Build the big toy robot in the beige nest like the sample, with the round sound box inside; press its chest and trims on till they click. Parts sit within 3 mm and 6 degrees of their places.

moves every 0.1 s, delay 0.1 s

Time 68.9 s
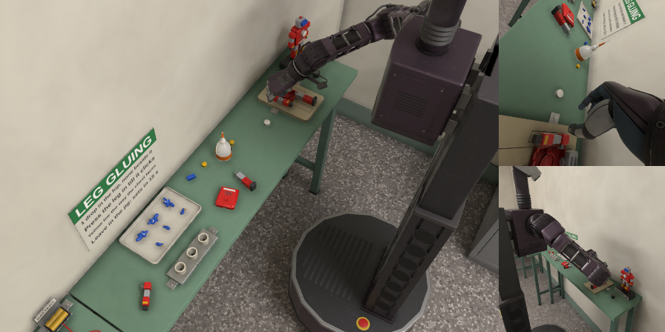C555 R519788521485593534413504451018t513518605i513561606m505536563r492533555l482533550e604740550

hold
hold
B500504500
B499510500
B497517500
B496524500
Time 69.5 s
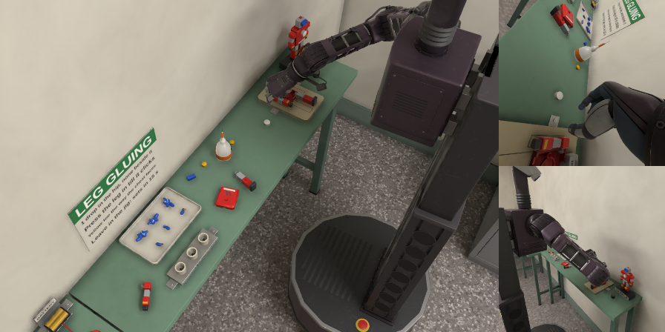C555 R518789518485593533413504451018t513518605i513561606m505536563r492533555l482533550e602740546

B496531500
B495538500
B494543499
B493549499
B493553500
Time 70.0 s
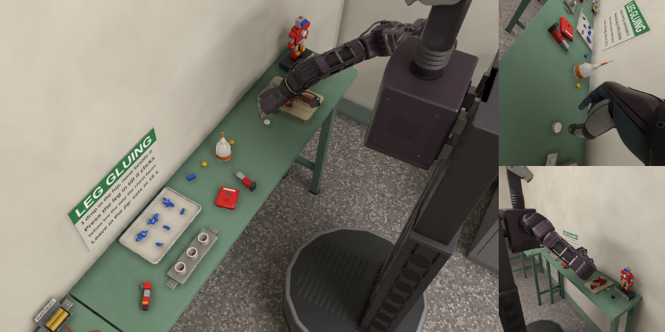C555 R511788499485593534413504451018t513518605i513561606m505536563r492533555l482533550e595740527

B492558500
B492563500
B491567499
B491569499
B490571499
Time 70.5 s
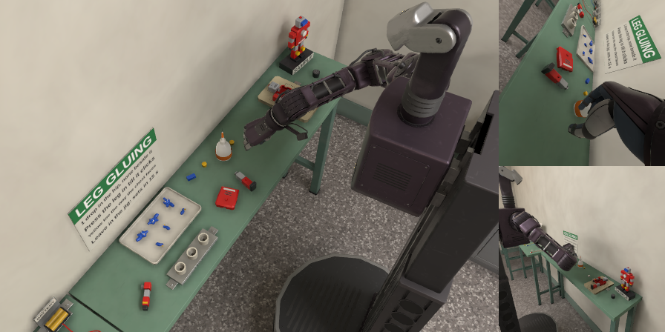C555 R499788467485593534413504451018t513518605i513561606m505536563r492533555l482533550e584740496

B490573500
B490574500
B490574500
B490575499
B490573499
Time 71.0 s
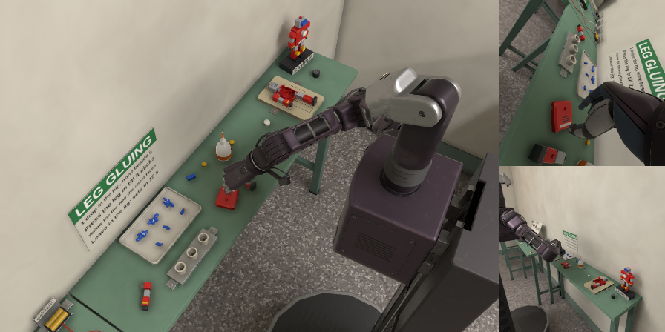C555 R486788430485593534413504451018t513518605i513561606m505536563r492533555l482533550e571740459

B490572499
B490571500
B491567500
B492565500
B492561499
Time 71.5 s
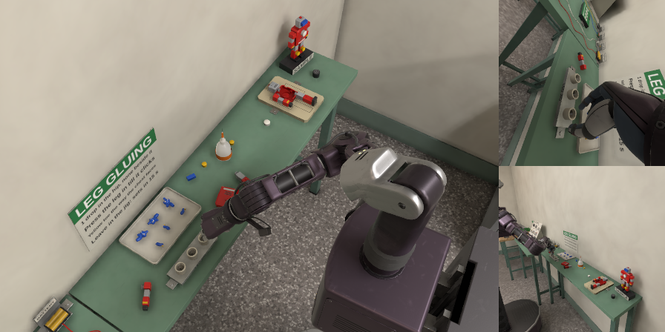C555 R473788396485593534413504451018t513518605i513561606m505536563r492533555l482533550e558740425

B492557499
B493551500
B494545500
B495539500
B495534500
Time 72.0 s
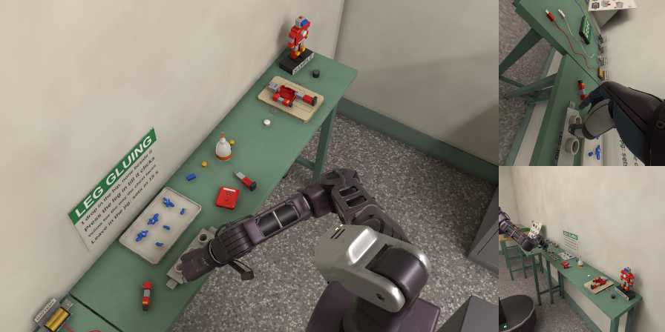C555 R464788372486593534413504452018t513518605i513561606m505536563r492533555l482533550e549740400

B496528500
B497521499
B498514499
B499507500
hold
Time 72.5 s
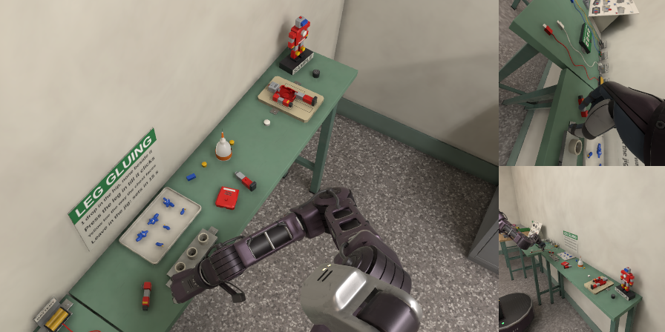C555 R461788362486593534413504452018t513518605i513561606m505536563r492533555l482533550e546740390

hold
hold
hold
hold
hold
